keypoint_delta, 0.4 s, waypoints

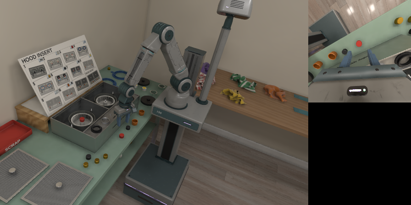R -41 875 1052, 0 100 0, -73 0 -69, 49. Base. Camera 1834, 9 56 83, 99 -16 0

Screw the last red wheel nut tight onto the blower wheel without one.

R501604503501499500502500499 B500500500
